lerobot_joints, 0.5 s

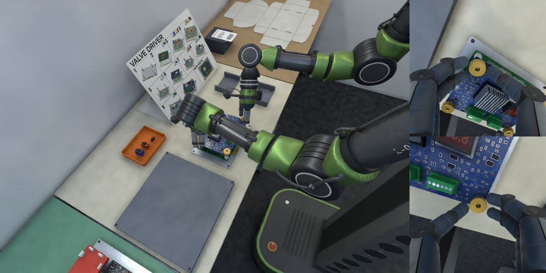R joints -12 4 87 39 -99 80, 454 -74 56, 1 0 -100, 43 -90 1, 24, tips 0 -21 145, 12 20 146, -12 20 146. L joints -10 13 76 34 -67 120, 564 84 55, -2 1 -100, 46 -89 -2, 25, tips 0 22 145, 12 -21 147, -12 -21 147. Torso joints 812. Base. Camera 283 507 766, 30 -50 -81, -88 -46 -5
{"right_j1.pos": -11.7, "right_j2.pos": 4.1, "right_j3.pos": 86.8, "right_j4.pos": 39.0, "right_j5.pos": -98.7, "right_j6.pos": 79.6, "right_grip.pos": 19, "right_thumb_x.pos": 0.0, "right_thumb_y.pos": -21.1, "right_thumb_z.pos": 145.0, "right_index_x.pos": 11.5, "right_index_y.pos": 20.3, "right_index_z.pos": 146.2, "right_middle_x.pos": -11.5, "right_middle_y.pos": 20.1, "right_middle_z.pos": 146.4, "left_j1.pos": -9.5, "left_j2.pos": 12.6, "left_j3.pos": 76.0, "left_j4.pos": 33.6, "left_j5.pos": -67.0, "left_j6.pos": 119.5, "left_grip.pos": 20, "left_thumb_x.pos": 0.0, "left_thumb_y.pos": 21.8, "left_thumb_z.pos": 145.2, "left_index_x.pos": 11.5, "left_index_y.pos": -21.0, "left_index_z.pos": 147.1, "left_middle_x.pos": -11.5, "left_middle_y.pos": -20.5, "left_middle_z.pos": 146.7, "t1.pos": 812.5, "forward.pos": 0.0, "left.pos": 0.0, "turn_left.pos": 0.0}

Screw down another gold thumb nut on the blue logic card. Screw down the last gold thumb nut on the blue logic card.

{"right_j1.pos": -13.7, "right_j2.pos": 9.7, "right_j3.pos": 78.5, "right_j4.pos": 32.3, "right_j5.pos": -113.5, "right_j6.pos": 55.5, "right_grip.pos": 21, "right_thumb_x.pos": 0.0, "right_thumb_y.pos": -22.5, "right_thumb_z.pos": 145.5, "right_index_x.pos": 11.5, "right_index_y.pos": 21.1, "right_index_z.pos": 146.6, "right_middle_x.pos": -11.5, "right_middle_y.pos": 20.6, "right_middle_z.pos": 146.8, "left_j1.pos": -13.1, "left_j2.pos": 8.6, "left_j3.pos": 79.9, "left_j4.pos": 16.7, "left_j5.pos": -51.1, "left_j6.pos": 153.5, "left_grip.pos": 20, "left_thumb_x.pos": 0.0, "left_thumb_y.pos": 21.9, "left_thumb_z.pos": 145.1, "left_index_x.pos": 11.5, "left_index_y.pos": -20.2, "left_index_z.pos": 147.1, "left_middle_x.pos": -11.5, "left_middle_y.pos": -20.7, "left_middle_z.pos": 146.7, "t1.pos": 812.5, "forward.pos": -0.1, "left.pos": 0.2, "turn_left.pos": 0.0}
